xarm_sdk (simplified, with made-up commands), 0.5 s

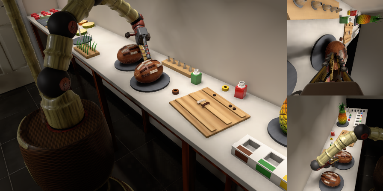R 533 180 954, -19 -84 -51, 9 -53 84, 11. Base. Camera 48 -921 1510, 30 77 -55, 90 -43 -11
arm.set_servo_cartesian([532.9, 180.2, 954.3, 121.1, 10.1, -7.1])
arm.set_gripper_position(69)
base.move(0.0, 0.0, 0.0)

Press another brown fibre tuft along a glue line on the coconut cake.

arm.set_servo_cartesian([533.5, 178.5, 954.2, 121.1, 10.2, -7.1])
arm.set_gripper_position(53)
